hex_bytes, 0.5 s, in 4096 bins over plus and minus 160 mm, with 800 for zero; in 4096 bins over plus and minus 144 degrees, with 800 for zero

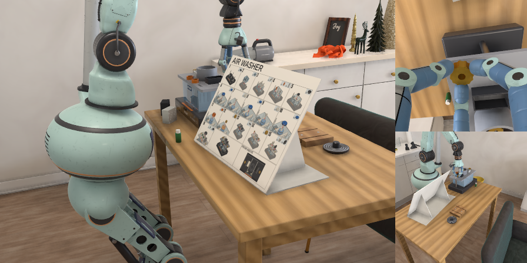R 109 301 1437, 1 100 0, -94 1 33, 23, tips 0 -18 147, 17 10 147, -18 11 147. Base. Camera 496, -1 34 94, 100 4 0

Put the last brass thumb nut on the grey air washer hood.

877A067ED7FF7FC6D0F1180080080080F80980D7E180E80E800800800
